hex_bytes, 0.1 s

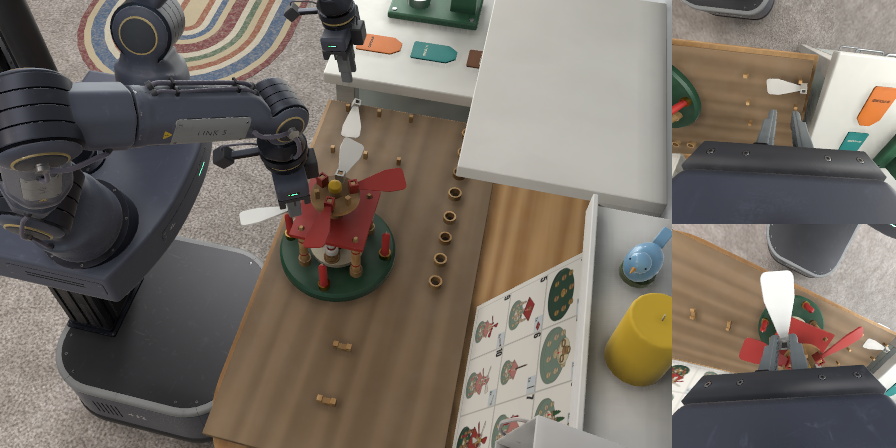R -92 882 684, 2 100 8, -23 -7 97, 14. L 0 950 1069, 14 99 -3, 25 0 97, 20. Base. Camera 1106, -2 81 59, 100 3 0

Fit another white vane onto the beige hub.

77785C7F68488107F8E9E7FD805804800800800D04800800800
